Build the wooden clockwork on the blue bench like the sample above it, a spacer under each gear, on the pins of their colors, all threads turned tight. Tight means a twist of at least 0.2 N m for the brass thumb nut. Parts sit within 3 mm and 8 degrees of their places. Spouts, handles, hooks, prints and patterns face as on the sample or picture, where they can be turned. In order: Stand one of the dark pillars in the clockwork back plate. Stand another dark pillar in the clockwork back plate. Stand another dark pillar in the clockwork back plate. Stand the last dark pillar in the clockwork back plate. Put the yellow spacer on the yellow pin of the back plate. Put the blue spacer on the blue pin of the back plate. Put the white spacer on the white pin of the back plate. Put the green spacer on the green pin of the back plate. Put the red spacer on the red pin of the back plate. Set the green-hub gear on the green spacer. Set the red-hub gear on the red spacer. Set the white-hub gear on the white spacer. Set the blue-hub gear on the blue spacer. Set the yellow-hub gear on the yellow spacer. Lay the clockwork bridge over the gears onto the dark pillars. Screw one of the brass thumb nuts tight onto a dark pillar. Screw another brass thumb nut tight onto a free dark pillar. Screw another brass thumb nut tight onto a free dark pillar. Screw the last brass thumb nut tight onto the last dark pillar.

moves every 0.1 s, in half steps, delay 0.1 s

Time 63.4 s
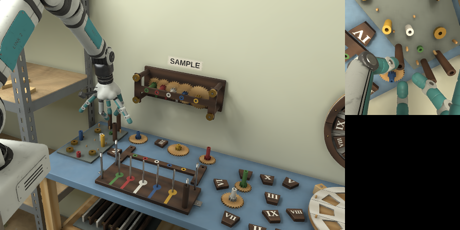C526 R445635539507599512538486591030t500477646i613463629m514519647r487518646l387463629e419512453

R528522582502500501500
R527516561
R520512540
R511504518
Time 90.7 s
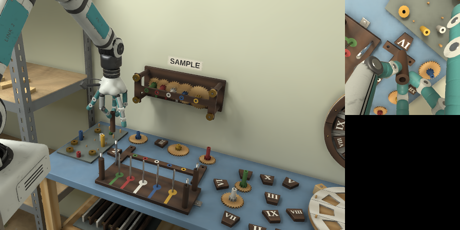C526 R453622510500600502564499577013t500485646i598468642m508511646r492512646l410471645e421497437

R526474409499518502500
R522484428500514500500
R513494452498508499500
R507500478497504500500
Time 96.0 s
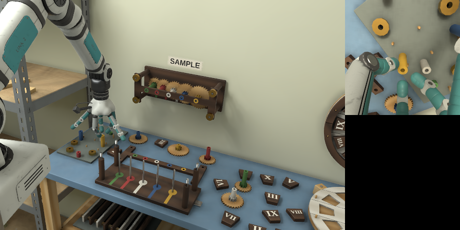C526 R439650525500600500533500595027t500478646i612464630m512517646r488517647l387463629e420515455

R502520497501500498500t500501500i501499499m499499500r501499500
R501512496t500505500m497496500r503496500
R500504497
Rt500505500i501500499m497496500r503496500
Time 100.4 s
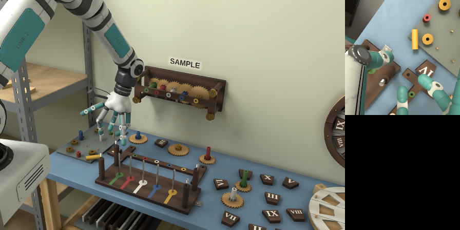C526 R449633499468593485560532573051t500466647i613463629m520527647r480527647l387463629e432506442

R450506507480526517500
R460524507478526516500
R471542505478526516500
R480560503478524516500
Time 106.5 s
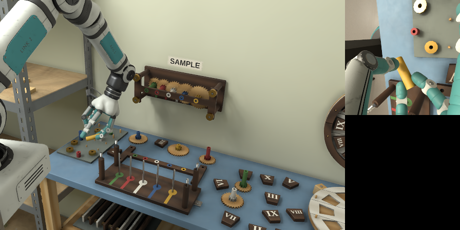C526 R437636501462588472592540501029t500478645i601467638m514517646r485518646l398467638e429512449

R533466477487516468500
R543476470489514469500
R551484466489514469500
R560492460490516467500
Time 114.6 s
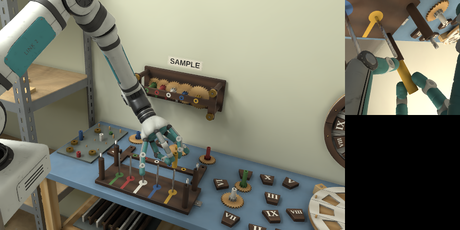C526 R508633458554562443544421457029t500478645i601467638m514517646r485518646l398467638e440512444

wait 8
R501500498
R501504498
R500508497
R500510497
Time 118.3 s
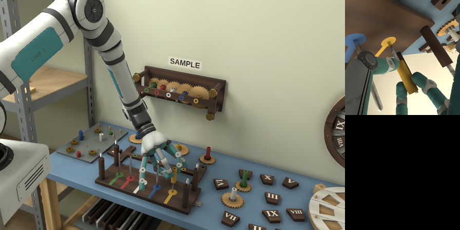C526 R508649458552565445546424454029t500478645i601467638m514517646r485518646l398467638e444522449

R500488497527500523500
R500486497526500525500
R500486497528500526500
R500488497528500526500
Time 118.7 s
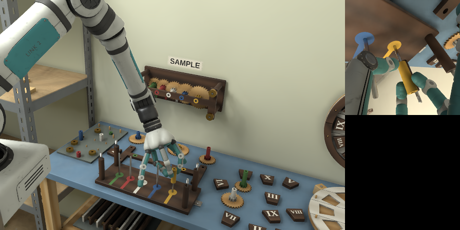C526 R507647459538583460559445441029t500478645i601467638m514517646r485518646l398467638e445513441

R501488496526500525500
R501488496526500525500
R502488494526500525500
R503490492526500525500
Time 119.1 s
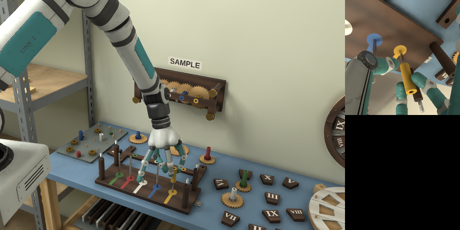C526 R507645459521595478567470432029t500478645i601467638m514517646r485518646l398467638e447506431

R503490492528500526500
R503496492526500525500
R504516495518500516500
R501538498510500510500
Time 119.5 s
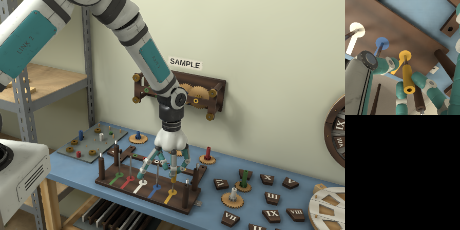C526 R508645458503600497570496429028t500478645i601467638m514516645r485517645l398467638e451504423

R498542499
R497530498
R497516498t500497500i503499498m500503500r500503500l497499498
Rt500492501i507498495m503508501r497507501l493497495
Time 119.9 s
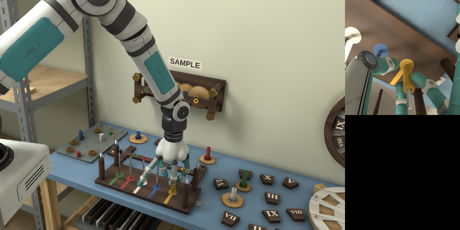C526 R508653458500600500570500429029t500478645i601467638m514516645r485518645l398467638e456509424

Rt500489501i509498494m505510501r495509501l490497492
Ri508498494m505509501r496508501l492497493
R498498499i505498495
Rm502502500r499502500
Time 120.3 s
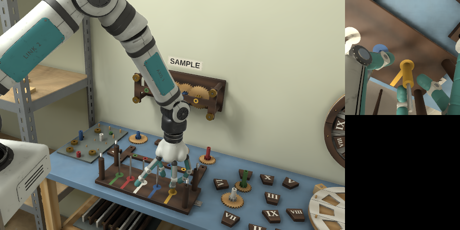C526 R507653458500600500570500429049t500467646i611464631m519526647r481526647l389464630e456509424

Ri503499497
Ri502499498
hold
Ri503499497
hold
R498496499
Ri503499497
R500496497
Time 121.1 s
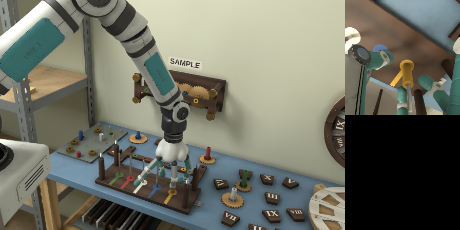C526 R507653458500600500570500429052t500467646i611464631m520527646r480527646l388463629e456509424

hold
hold
R496472499t500501500i502500498m499499500r501499500
R493446502t500504500m497496500r503496500
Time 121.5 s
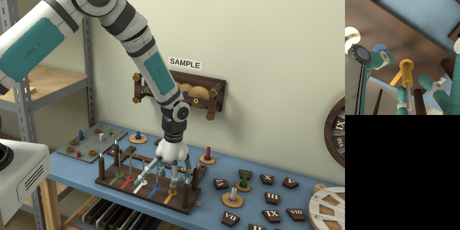C526 R508653458500600500570500429052t500467646i611464631m520527646r480527646l388463629e456509424

R481426516t500508500m495493500r505493500
R461422531t500510500m494492500r506491500
R444440551t500501499i502499498m499498499r501498499l500500501
R429464564t500503499i500499500m498497499r502497499l504502504
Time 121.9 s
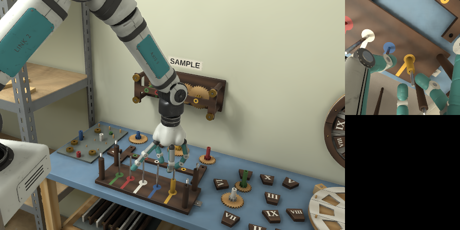C526 R503638462500600500570500429037t500474646i610464632m516521647r485522647l388463629e447501421

R424482570t500502501i503499497m498498500r501498500l500501500
R423490572r502497501l499500499
R421494571t500499500m500501500r499500500
R420496570t500503499i501500499m498497499r502497499l498499498
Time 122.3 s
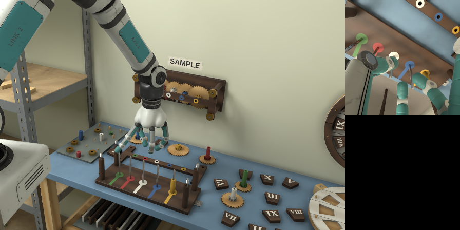C526 R487633477501600499570499429031t500477647i611464631m514519646r486519647l391465633e438497426

R418498568502502501500t500502500i502499498m500499500r501499500l497499497
R419498567t500501500r501499500l498499498
R419500567502504501500t500502499i500500499m499499499r502498499l500500499
R419502567502506501500t500500501i502499497m499500500r500500501l497499497
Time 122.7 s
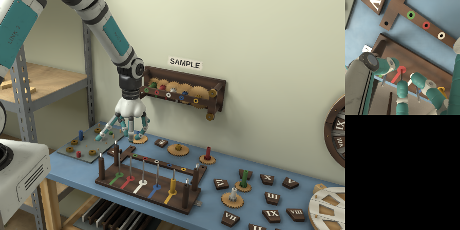C526 R469633493500600499569499428028t500478646i611464631m513518646r487517646l390464632e430498433

R418504566502506501500t500500501i503499497r500501501
R418506566502508501500i502499498m500500501l497499498
R416508564500508500500i502499498l496499496
R416506564502508501500i504499496l498499498
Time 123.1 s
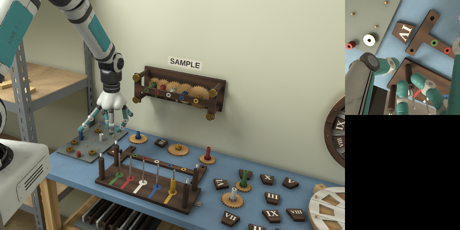C526 R450634508500600500566500425027t500479647i609464632m512518646r488517647l389464631e423501441

R417508563502508501500i504499496
R419508564502508501500
R419512564502510501500
R419518561502512501500
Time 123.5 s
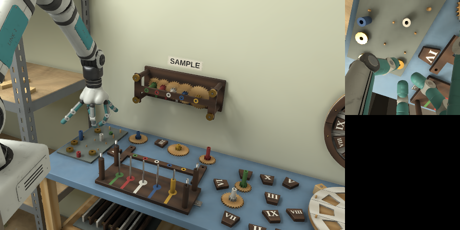C526 R432636523500600500561500421027t500479647i609464632m512518647r488518647l387463629e415506449

R429536554502512501500
R445552543502514501500
R468552526502514501500
R488542509502510501500
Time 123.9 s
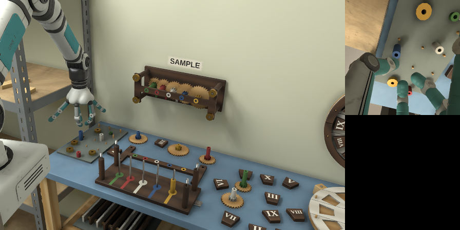C526 R416644536500600500552500415027t500479647i609464632m512517647r488518647l387463629e408515458

R497522500
hold
R502498497501500498500
hold
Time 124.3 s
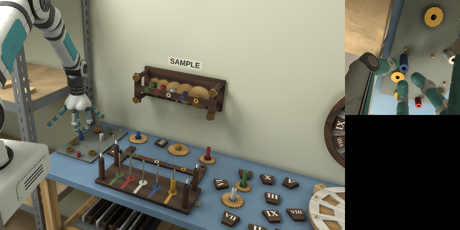C526 R414650537500600500549500413027t500479647i609464632m512517647r488518647l387463629e407519461

hold
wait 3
R504496498
hold
hold
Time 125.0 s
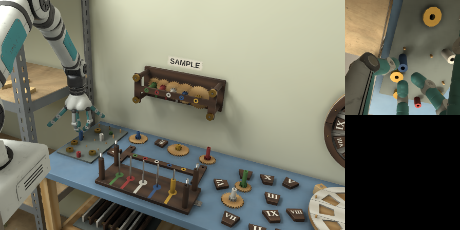C526 R414650537500600500549500413027t500479647i609464632m512517647r488518647l387463629e407519461

hold
R500512497
R500526497499500502500
R500528497
R502522497t500502500m499499500r501498500
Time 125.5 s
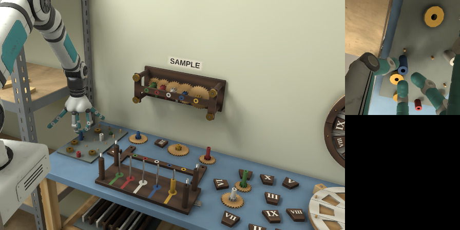C526 R414653537500600500549500413027t500479647i609464632m512517647r488518647l387463629e407521462

R502512497t500506500m497496500r503495500
R501504498
Rt500506500m497496500r504495500
Rt500506500m497495500r504495500
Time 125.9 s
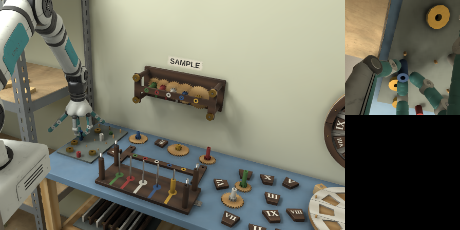C526 R414657537500600500549500413019t500483647i609464632m511515647r490514647l387463629e408523464

Rt500506500m497496500r504495500
R502498497t500504498i503499497m498497499r502496498
Rt500510493i501500499m495493494r506491493l502501502
R502498497t500516489i498501502m491488491r509487490l505502505
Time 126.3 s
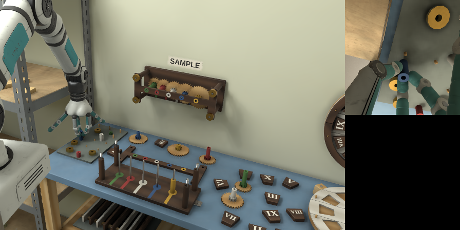C526 R414657537500600500549500413013t500486648i609464632m509513648r492512649l387463629e407523463

R501488498t500518488i495502504m491487490r510487489l507502506
R501476498t500517489i495502504r509488491l507502506
R500474497i495502504l506502505
R502480497i494502504l506502505
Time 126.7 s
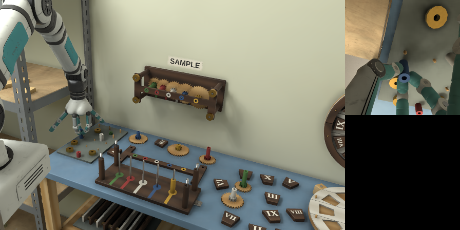C526 R414655537500600500549500413010t500488646i605466636m508512646r493510646l393465634e407522463

R501488498
R501494498
Ri496501503l502501501
Ri495501503
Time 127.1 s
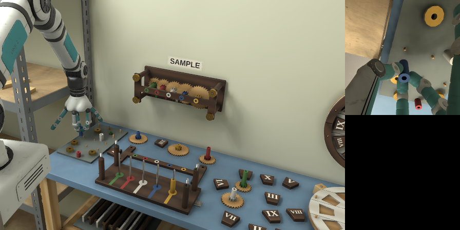C526 R414652537500600500549500413010t500488646i598468641m508512646r493510646l399467639e407520462

R502494497i497501502l502501501
R506474492500502500500i501500499l504501502
R514454485i501500499r509489492l505502503
R537446465500502500500
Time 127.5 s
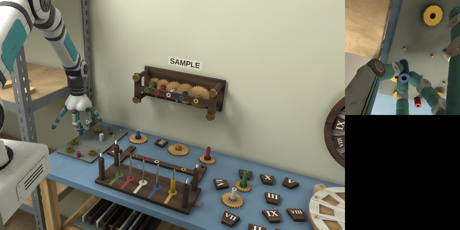C526 R414650537500600500548500412010t500488646i595469643m508512646r493510646l402468641e407519461

R561450443500504500500t500516490i497501501l505501502
R575458431
R577466428500504500500i496501502l503501501
R577470428500506500500i496501502l503501501
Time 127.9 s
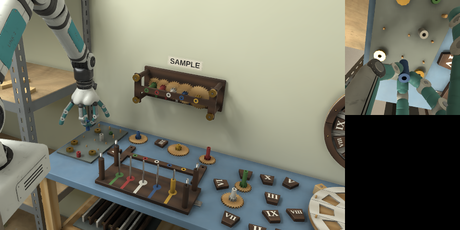C526 R426639526500600500546500411010t500488646i593470643m508512646r493510646l408470644e412508451

R576470427500506500500
R576470427498506499500
R577470428498506499500
R577470428498506499500
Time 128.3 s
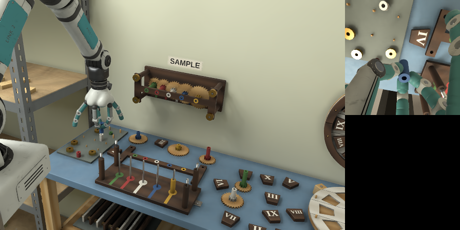C526 R443633510500600501542501409010t500488646i590471645m508512646r493510646l411471645e419499440

R578470426500508500500
R577470428500510500500
R576470427498510499500
R576470427498510499500
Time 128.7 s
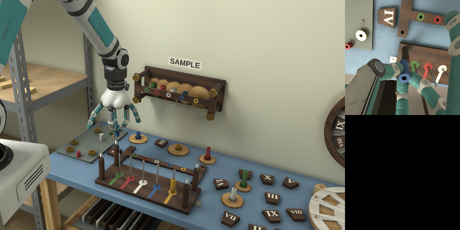C526 R460626494500600501536501407010t500488646i590471645m508512646r493510646l411471645e424493429

R577470428500510497500
R576470427500510497500
R576472427498512499500m492486491
R576480427498514499500
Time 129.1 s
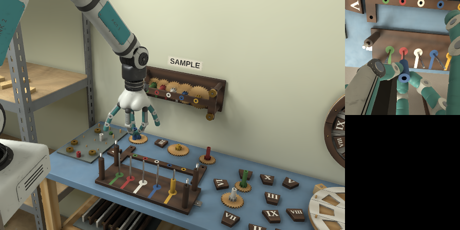C526 R477620478501600501529501404010t500488646i590471645m508512646r493510646l411471645e428490419

R573494430500514500500
R561528443501512498500
R544560458500512497500
R523564477498508499500
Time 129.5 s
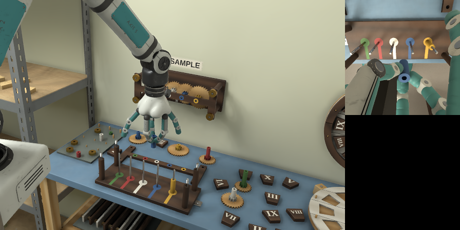C526 R493620464501600501519501402010t500488646i590471645m509512646r493510646l411471645e434490414

R507548490498504499500
R498526496
hold
hold
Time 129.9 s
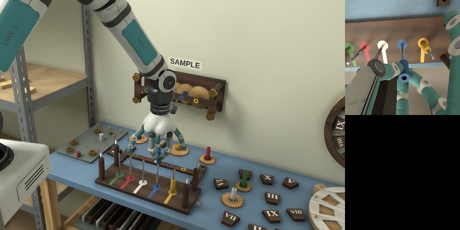C526 R497631461501600500515500401010t500488646i590471645m509512646r493510646l411471645e440494418

hold
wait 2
R497498500
hold
Rt501516490m491486490r509489492
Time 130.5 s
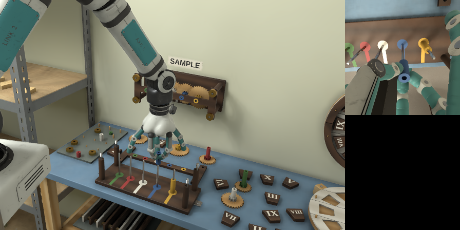C526 R496631461501600500515500401010t500488646i590471645m509512646r493510646l411471645e440494418

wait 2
R498500499
R500502500
R500504500
R498506499
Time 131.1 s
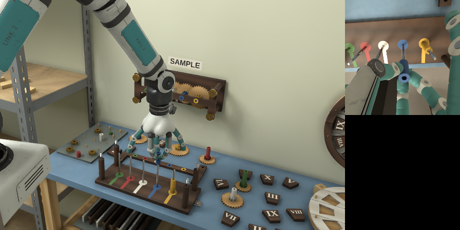C526 R496632461501600500515500401010t500488646i590471645m509512646r493510646l411471645e440495418

R498508499
R498510499
R498510499
R500506497
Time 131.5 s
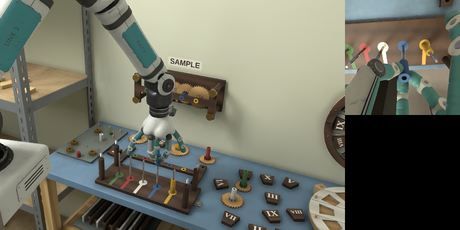C526 R496634461501600500515500401010t500488646i590471645m509512646r493510646l411471645e441496419

R500502497
hold
hold
R498526499
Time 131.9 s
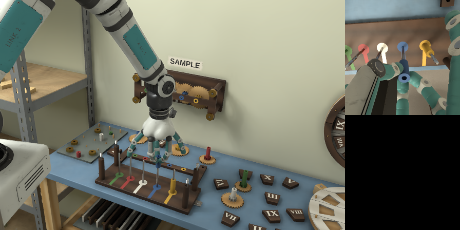C526 R496635461501600500515500401010t500488646i590471645m509512646r493510646l411471645e442496419

R498554499
R498572499501500498500
R498576499
R498562499
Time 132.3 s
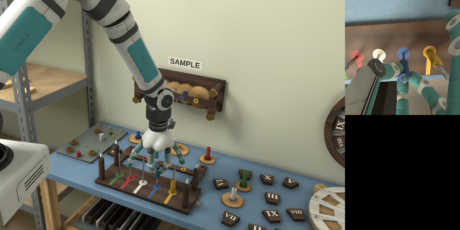C526 R496648461502600500515500401010t500488646i590471645m509512646r493510646l411471645e447501423

R500542497t501512493m493489493r506492495
R500520497t500504498m497496498r502497499
R498506499t500499500m500501500r500500499
R498498499r500500499
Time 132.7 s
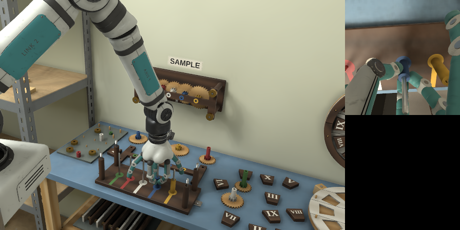C526 R496656461502600501515500401012t500487647i590471645m509512647r493511647l411471645e452507427

Rt500500499m501500499r500501499
Rt500500499m501500500r500501500
Rt500497500i502500499m502502500r498503500l498500499
Rt500492500i509497495m504506500r495506500l491497496
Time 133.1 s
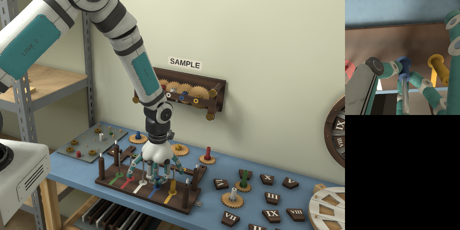C526 R496656461502600501515500401015t500485646i590471645m510514647r492512646l411471645e452507427

R498496499i513496492r496505500l487496493
Rt500496500i513496492m502503500l484495490
Ri512496491m499500500l488496491
R500484497i510497492m499499500l490497492
